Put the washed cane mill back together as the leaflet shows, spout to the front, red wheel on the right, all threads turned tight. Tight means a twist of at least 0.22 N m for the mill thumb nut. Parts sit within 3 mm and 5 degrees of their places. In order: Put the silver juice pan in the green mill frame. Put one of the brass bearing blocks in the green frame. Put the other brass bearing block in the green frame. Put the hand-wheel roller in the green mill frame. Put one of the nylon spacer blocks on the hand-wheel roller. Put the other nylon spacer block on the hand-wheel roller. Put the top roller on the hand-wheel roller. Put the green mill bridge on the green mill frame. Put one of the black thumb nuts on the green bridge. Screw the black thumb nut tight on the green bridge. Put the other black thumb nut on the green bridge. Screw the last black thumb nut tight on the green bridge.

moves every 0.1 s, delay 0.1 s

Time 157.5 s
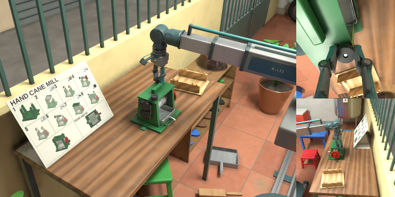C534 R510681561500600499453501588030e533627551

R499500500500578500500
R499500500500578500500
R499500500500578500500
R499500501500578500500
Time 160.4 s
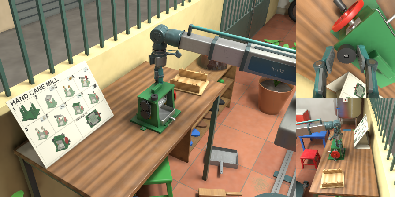C534 R510681561500600501526501404042e533627551

hold
R500495500
R500485500
R500471500500500500510
R500457500
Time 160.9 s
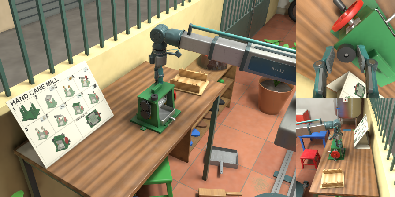C534 R510679561500600501526501403042e533624551

R500448499500500500522
R500444500
R500448500500500500510
R501457500
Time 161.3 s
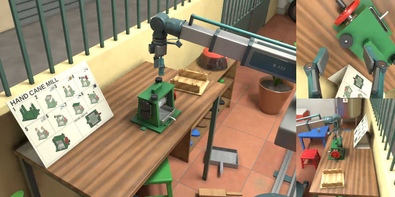C534 R510663561500600501526501403066e533610551

R500470500
hold
R500493500
hold
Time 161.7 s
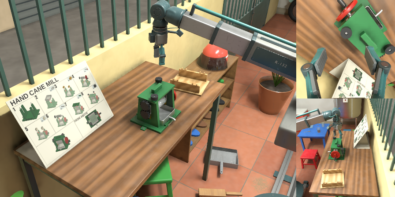C534 R510654561500600501526501403070e533603551

hold
hold
hold
hold
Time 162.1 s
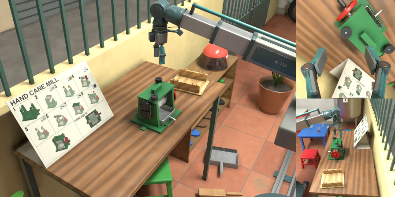C534 R510654561500600501526501403070e533603551

hold
hold
hold
hold
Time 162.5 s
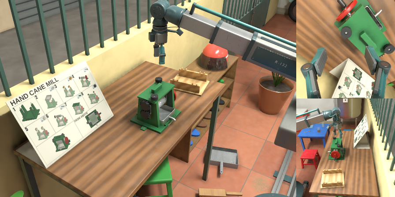C534 R510654561500600501526501403070e533603551

done
